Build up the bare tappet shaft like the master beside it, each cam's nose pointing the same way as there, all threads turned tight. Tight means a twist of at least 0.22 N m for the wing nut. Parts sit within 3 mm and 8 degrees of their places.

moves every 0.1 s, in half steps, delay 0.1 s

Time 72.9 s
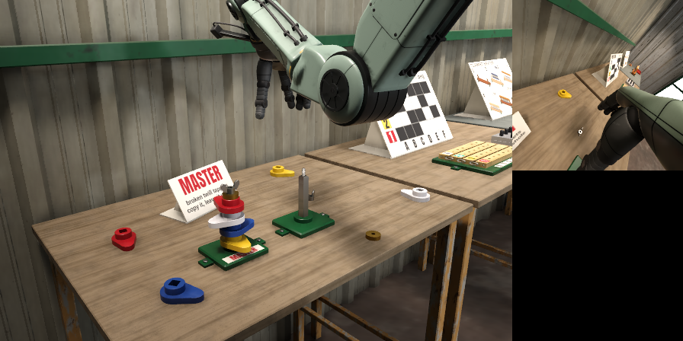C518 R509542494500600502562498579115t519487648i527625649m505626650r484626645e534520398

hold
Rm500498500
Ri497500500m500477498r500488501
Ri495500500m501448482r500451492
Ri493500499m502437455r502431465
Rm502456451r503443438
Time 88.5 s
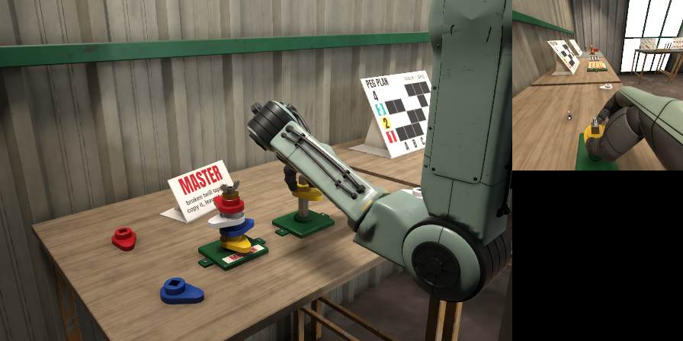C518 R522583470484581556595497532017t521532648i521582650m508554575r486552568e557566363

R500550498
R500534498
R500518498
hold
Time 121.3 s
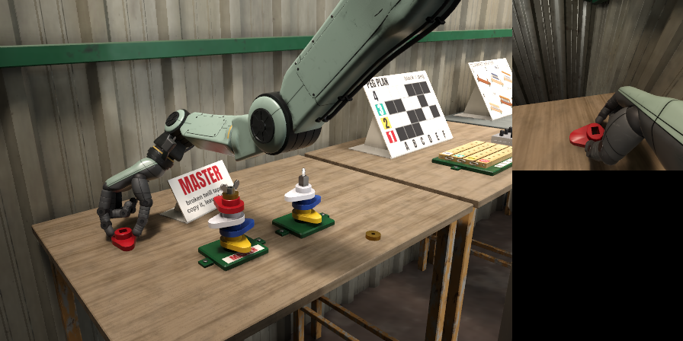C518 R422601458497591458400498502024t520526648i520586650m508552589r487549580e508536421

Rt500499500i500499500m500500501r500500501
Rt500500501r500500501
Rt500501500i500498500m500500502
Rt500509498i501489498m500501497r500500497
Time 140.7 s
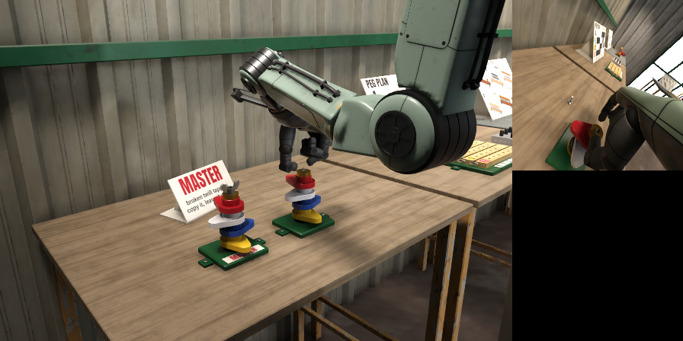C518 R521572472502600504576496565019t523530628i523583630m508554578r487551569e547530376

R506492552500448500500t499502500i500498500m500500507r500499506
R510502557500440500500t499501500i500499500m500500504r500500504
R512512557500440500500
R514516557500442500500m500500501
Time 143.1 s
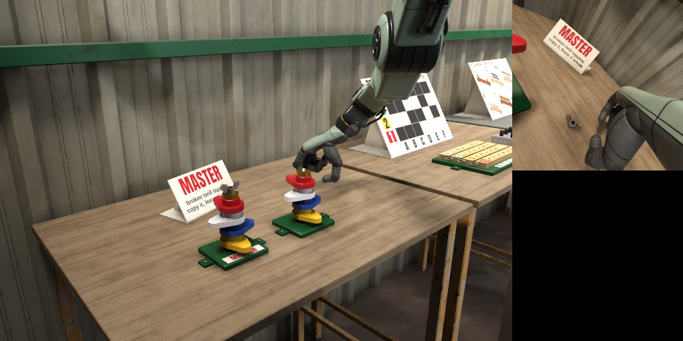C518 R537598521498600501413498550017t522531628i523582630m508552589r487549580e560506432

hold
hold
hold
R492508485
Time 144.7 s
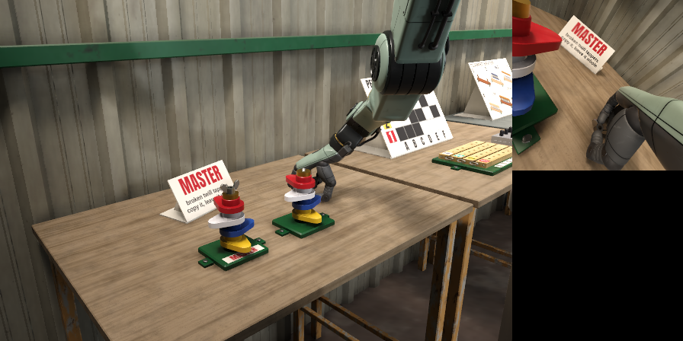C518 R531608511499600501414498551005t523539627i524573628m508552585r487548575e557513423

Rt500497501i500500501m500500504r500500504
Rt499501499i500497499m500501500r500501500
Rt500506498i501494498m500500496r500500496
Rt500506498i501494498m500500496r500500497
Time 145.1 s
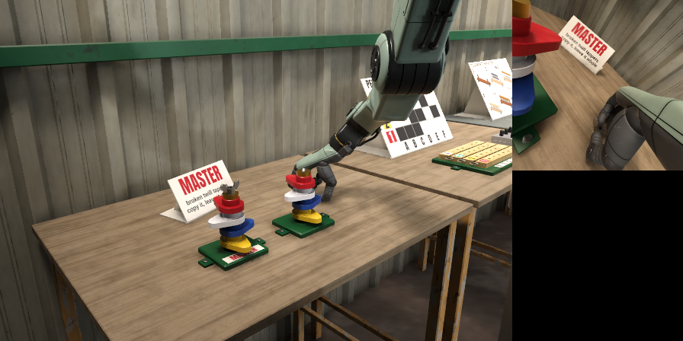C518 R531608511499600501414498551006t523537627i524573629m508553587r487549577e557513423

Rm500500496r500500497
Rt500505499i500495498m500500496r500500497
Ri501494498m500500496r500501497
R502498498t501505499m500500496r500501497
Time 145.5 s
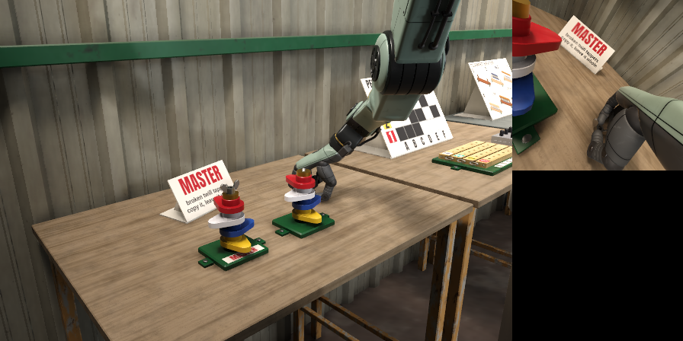C518 R531608511499600501414498551003t523540627i524571629m508553581r487549573e557513423

R505486491500504500500t501506499m500500497r500501497
R508472481500508500500i501493497m500501497r500501497
R509464473500512500500
R509462469500516500500
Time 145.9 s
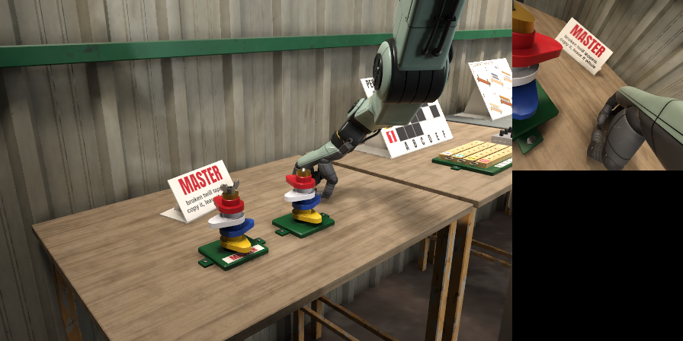C518 R532605509499600501415498553003t523540628i525571630m508553577r487550569e557517416

R509460469500518500500
R506460467498522500500
R504456461498526500500
R503452455500530500500
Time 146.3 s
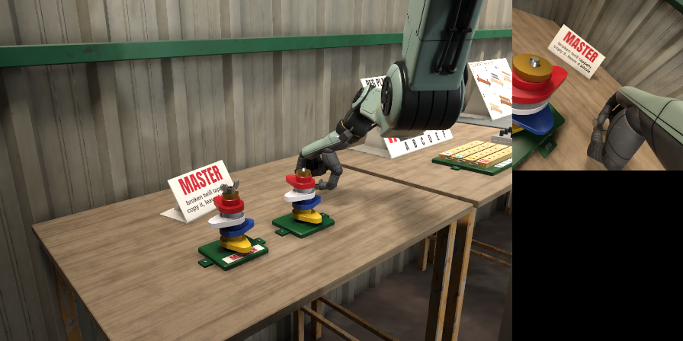C518 R534596502499600501424498565003t523540628i524571630m508554576r487551568e557524401

R503448451500534500500
R500446448498540500500
R500442444498542500500
R500442442500544500500
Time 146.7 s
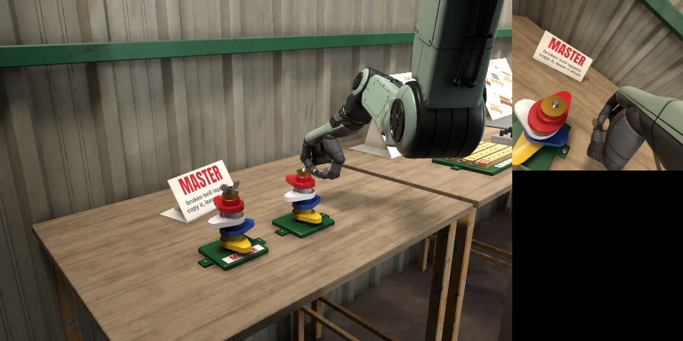C518 R535584491499600502444498583003t523540628i524571630m508554576r487551568e555529382

R497444438500546500500
R496454442498538500500
R495472456498524500500
R495488474498512498500
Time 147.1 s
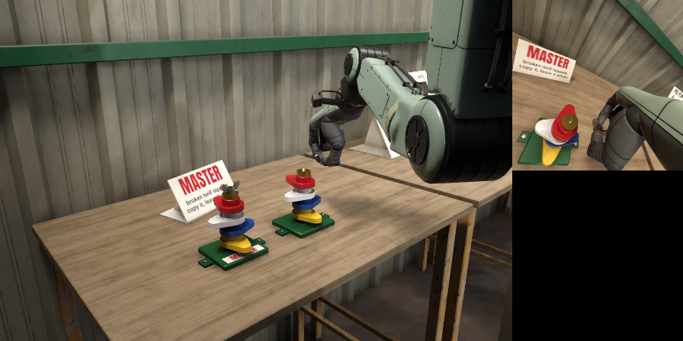C518 R535572478499600502473498596003t523540628i524571630m508554576r487551568e555531365

R497496492
R500500500500500500500
hold
hold
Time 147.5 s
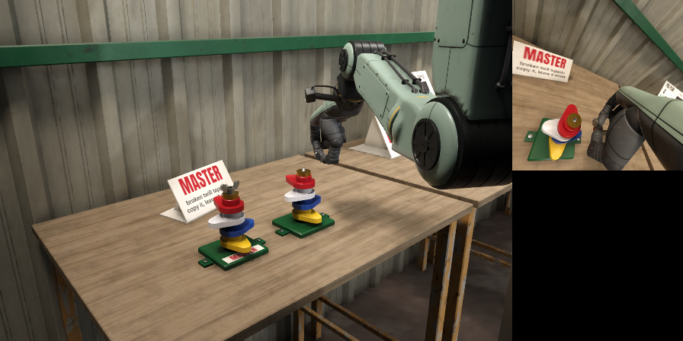C518 R534571475500600502478498598003t523540628i524571630m508554576r487551568e555531361

hold
hold
R496500500
R484500498500498500500
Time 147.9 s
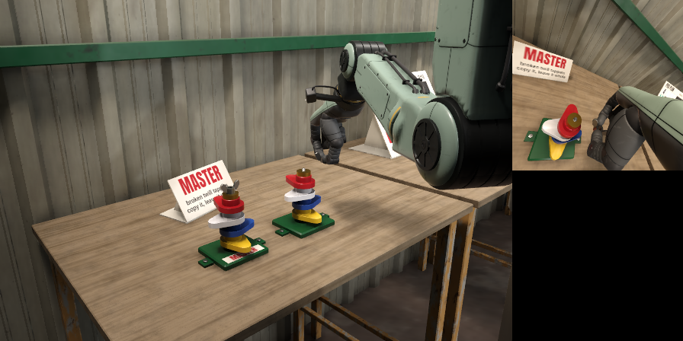C518 R534571475500600502478498598003t523540628i524571630m508554576r487551568e555531361

R469498493500496498500
R458498489500494498500
R453500489502492498500
R463508492500494498500
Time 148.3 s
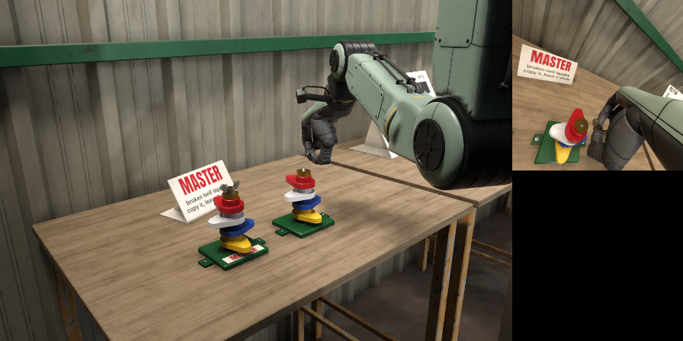C518 R528570473501600502476498597003t523540628i524571630m508554576r487551568e556531361

R477514494
R490512499
R498508500
R500506500
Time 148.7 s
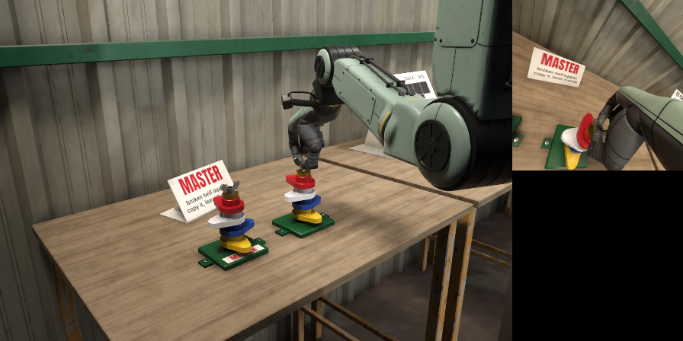C518 R522573472502600502473499596003t523540628i524571630m508554576r487551568e556531361

R500506500
R500504500502508500500
R500504498500518500500
R500504498498528500500
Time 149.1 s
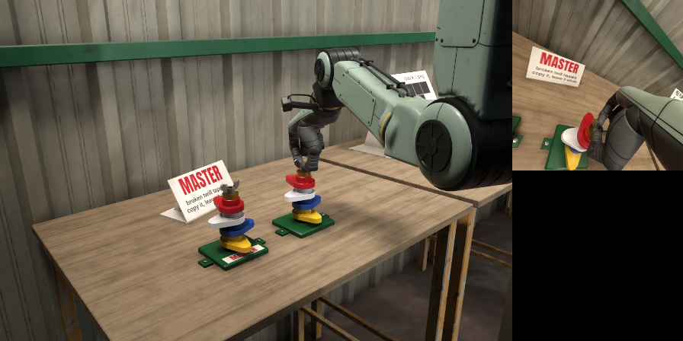C518 R522574472502600503477498597004t523539628i524571630m508554576r487551568e556531361

R502504498498534500500
R502502498500536500500
R502502498500538498500
R500502498500538498500
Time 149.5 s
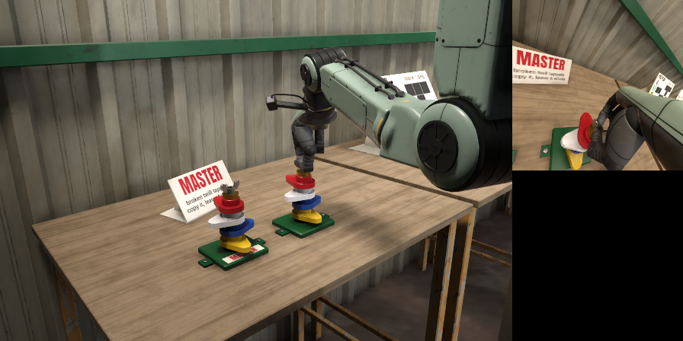C518 R522574472502600502499498600004t522539628i524571630m508554576r487551568e556531361

R500502498500536500500
R502502498498536500500
R500502498498536500500
R500502498500536500500
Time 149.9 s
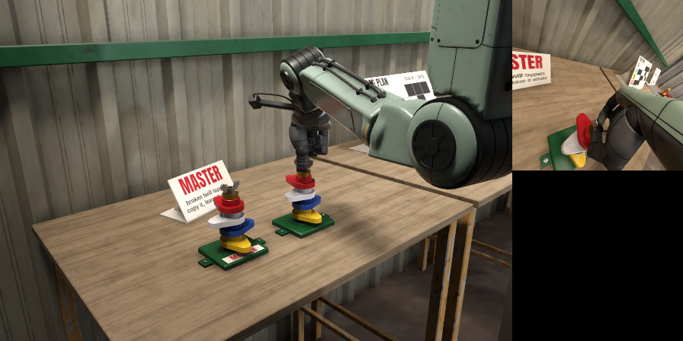C518 R522574472502600501531498595004t523539628i524571630m508554576r487551568e555531366

R500502496500536498500
R500502496498530498500
R500502498498522500500
R500502498498512500500
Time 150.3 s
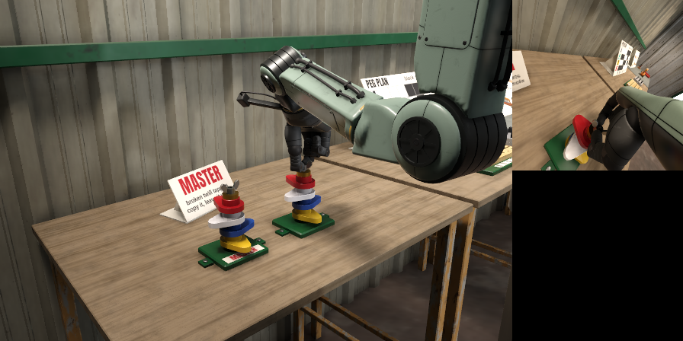C518 R522574472503600501552498585004t523539628i524571630m508554576r487551568e552531370

hold
hold
Rt501507497i501493497r499501499
Rt501503503i500497504m500500501
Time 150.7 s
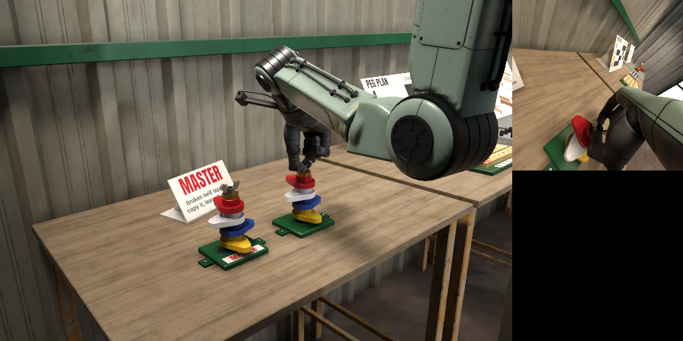C518 R522574472503600500557498582004t523539628i524571630m508554576r487551568e551531371

Rt501491514i497517518m500499504r500500502
Rt497467521i495540520m500499507r501498506
Rt496453514i496548513m500501509r500499506
Rt500462504i498545502m500500507r500499507
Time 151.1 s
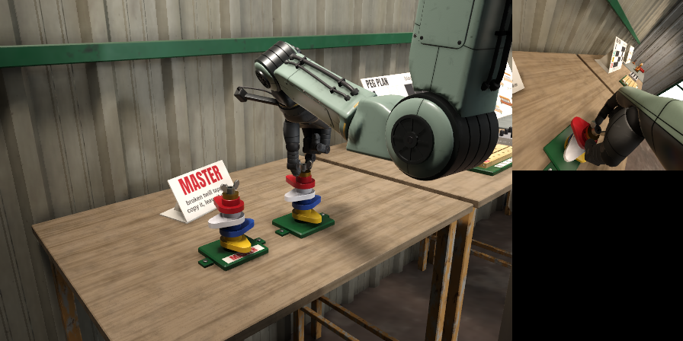C518 R522573471503600500557498582038t521517648i520597651m508553581r487550571e551530371

Rt499481498m500500506r500499507
Rt499493498m500499504
Rt498496499r500499503
Rm500500502
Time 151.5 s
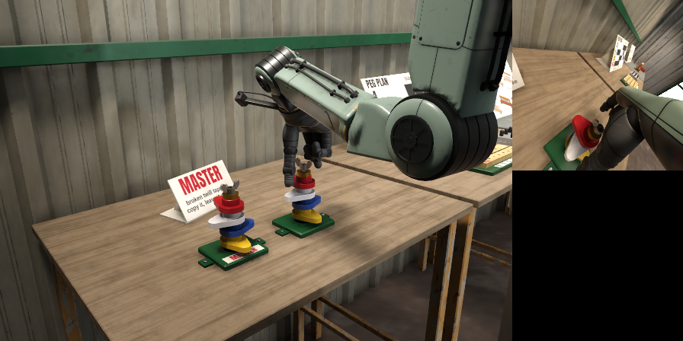C518 R522574471503600500556498583081t519488647i520625648m508552589r487549579e551531371

Rm500500502
R500494500t500508501i499497501m500500501
R500476500t500512501i499494501
R500456500502496500500t500513501i500491502
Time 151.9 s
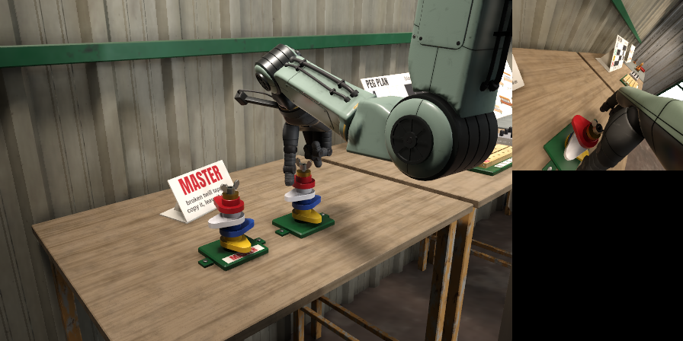C518 R522572471503600500556499583077t519492648i519623649m508552590r486548580e551531371

R502448498502488500500t500511500i500491500
R503456494502474500500t500506500i500491500
R505478491504458498500t500505500i500490500
R507494489506448497500t500504500i500499500
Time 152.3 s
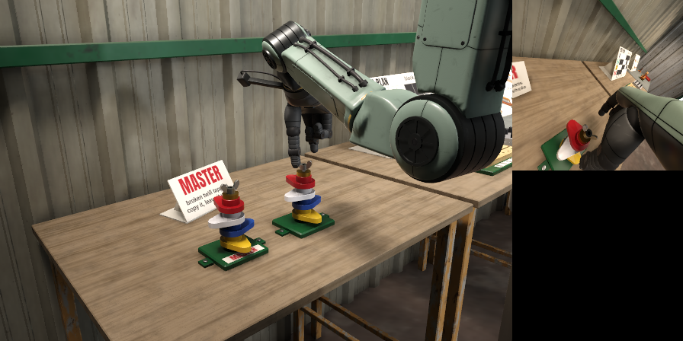C518 R523563470504600503539496592056t519505649i519609650m508552590r486548580e554531367

R509500487508444499500t500509500i500496500m500500498r500500499
R509502487508442501500t500502500i500498500m500500499r501500500
R507502487506444501500i500496500r500500501
R507502489506448501500t500503500i500496500r500500499
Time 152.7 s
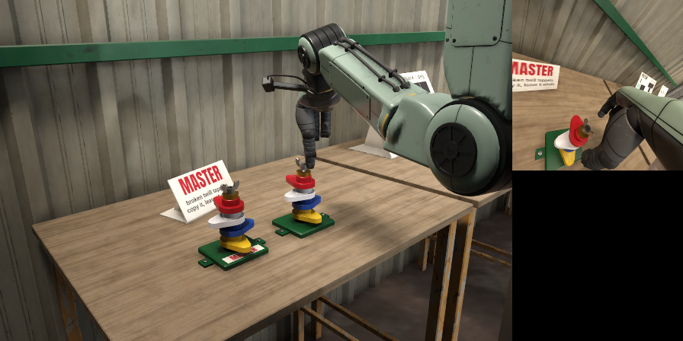C518 R524563468502600508501492600050t519510649i519606650m508552589r487548579e558530357

R507502491506450503500t500499500i500498500m500500501r499500500
R507502491504452504500
R507500491504454504500r500500501
R507502491504454504500
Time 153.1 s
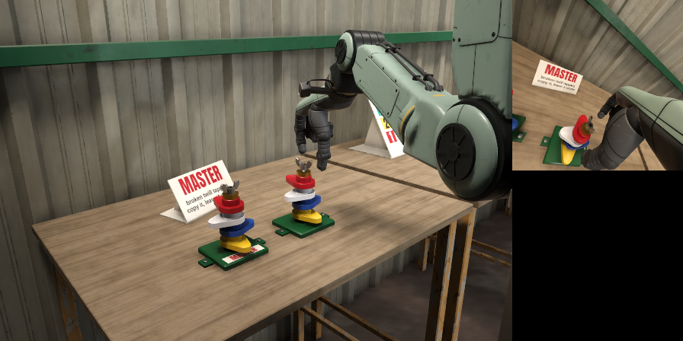C518 R526563466496599512459487590049t519509649i519603650m508552590r486548580e557530351

R509502491504454504500
R509502491505450506500
R509502491505444506500
R509504493503444506500
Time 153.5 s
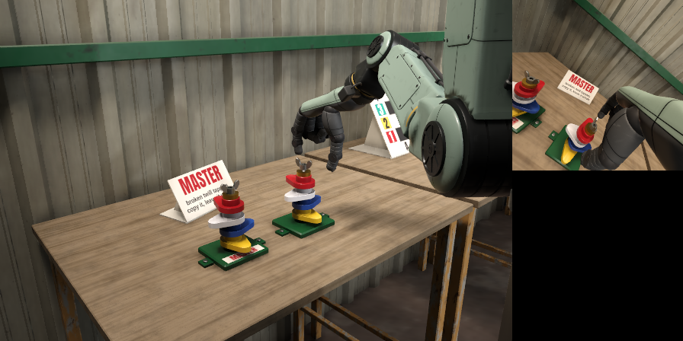C518 R527563464489598514432482571050t520509649i519603650m508552590r487548580e555530353

R507508493500450504500
R506520495500464502500
R504534498498480502500
R497530510498490500500
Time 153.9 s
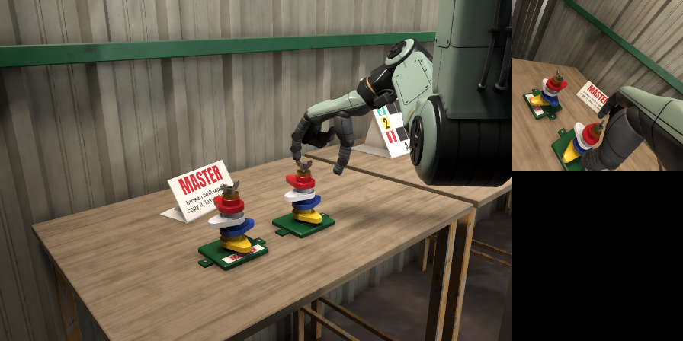C518 R528566462482598511413479545050t519509649i519603650m508552590r487548580e554531363

R491514531
R500502540
R520500538
R535500526
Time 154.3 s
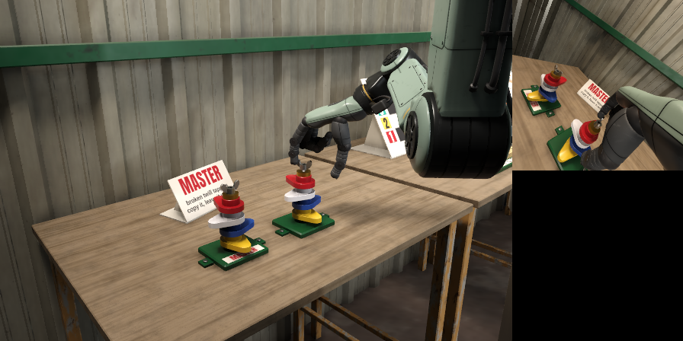C518 R528569469481598509412479543050t519509649i520603650m508552590r487548580e555531370

R545500509500502500500
R543500487
R533500470
R513500458i500496500
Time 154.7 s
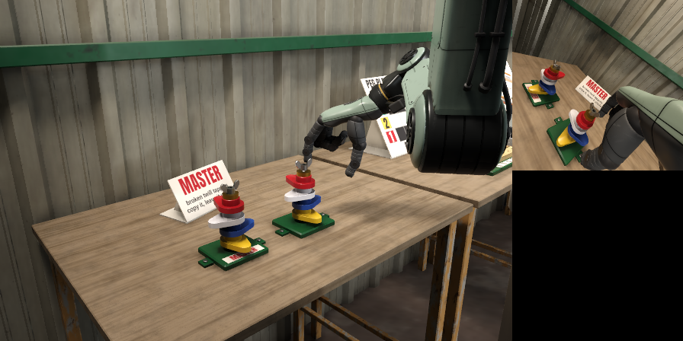C518 R537569469481598510412479543051t519509649i519606650m508552590r487548580e557531373

R493502453
R474502463i501496500
R459500478
R456500501
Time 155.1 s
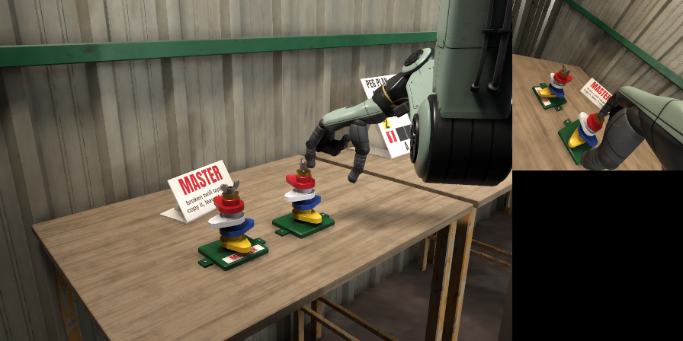C518 R534569461482598510413479544049t519509649i519601650m508552590r487548580e555531364

R460500523i501502500
R474502535i500503500
R493500545i500505500
R515500543i500506500
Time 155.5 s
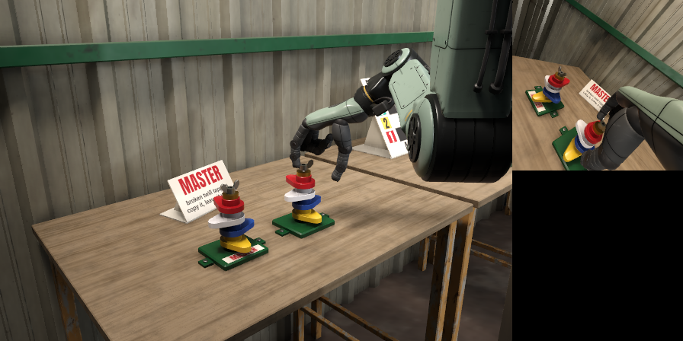C518 R527570466482598509412480543048t520509649i520600650m508552590r487548580e555531366

R532500533i499506500
R542500513
R545500493
R535498474i499498500
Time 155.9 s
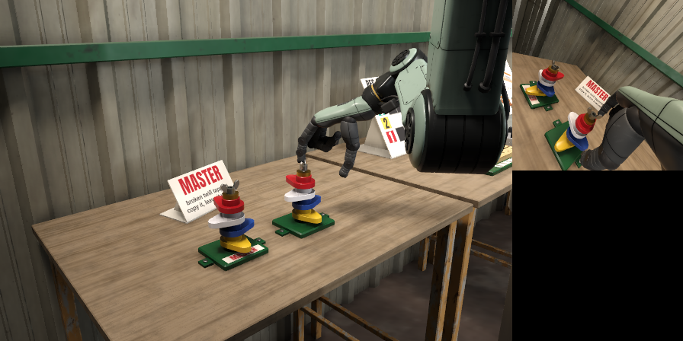C518 R534570471481598509412479543052t519509649i520608650m508552590r487548580e556531373

R520500460i499496500
R499502456i500494501
R479500460i501493501
R463500474
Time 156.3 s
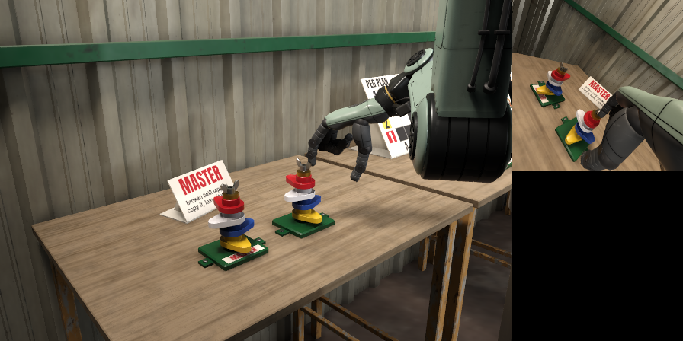C518 R537570463481598510413479544051t519509649i518605650m508552590r487548580e555531367

R455502493i502498500
R457500515
R467500532i501503500
R481500532i500505500
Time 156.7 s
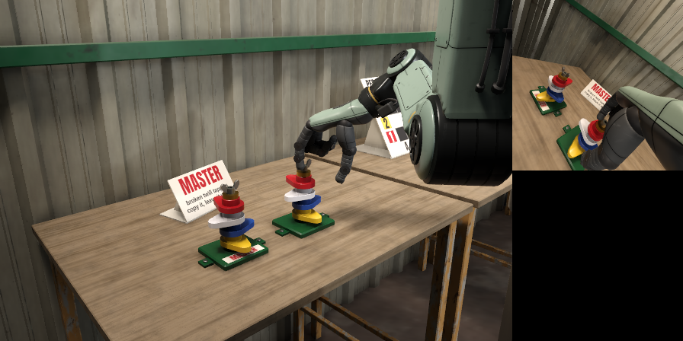C518 R528570463482598509412480544047t520509649i520598650m508552590r487548580e555531364

Ri500506500
Ri499505499
Ri499505499
hold
